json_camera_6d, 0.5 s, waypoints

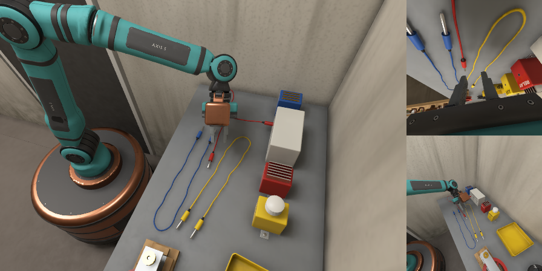R 52 12 782, -1 97 22, 99 4 -11, 30. Camera 702, -5 -61 -79
{"arm": {"position": [0.052, 0.012, 0.782], "rotation": [0.117, -0.221, 0.968, 0.993, 0.038, -0.112], "gripper": 0.030}}

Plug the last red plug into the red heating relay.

{"arm": {"position": [0.032, 0.027, 0.787], "rotation": [0.263, -0.197, 0.945, 0.953, 0.206, -0.222], "gripper": 0.030}}
